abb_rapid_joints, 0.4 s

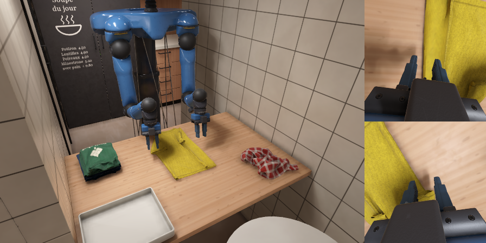R joints -3 5 121 -4 -113 19, 476 -206 93, 23 -5 -97, -29 -96 -2, 35. L joints -19 10 114 0 -106 14, 511 70 99, 30 -10 -95, -9 -99 7, 32. Torso joints 648. Base. Camera 1389 -536 829, -75 41 -52, 48 88 1
T_ROB_R: MoveAbsJ [-3.4,4.5,121.4,-3.9,-112.5,18.7], vmax, fine, tool0;
T_ROB_R: g_MoveTo 34.9;
T_ROB_L: MoveAbsJ [-18.9,10.2,114.3,-0.5,-106.0,14.2], vmax, fine, tool0;
T_ROB_L: g_MoveTo 32.3;
Set_torso [647.7];
Set_base [0.0,0.0,0.0];

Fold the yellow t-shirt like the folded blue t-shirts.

T_ROB_R: MoveAbsJ [-6.5,-0.2,125.1,-5.0,-112.8,27.2], vmax, fine, tool0;
T_ROB_L: MoveAbsJ [-26.2,17.6,101.6,-5.2,-99.6,21.2], vmax, fine, tool0;
Set_base [0.0,-0.1,0.0];
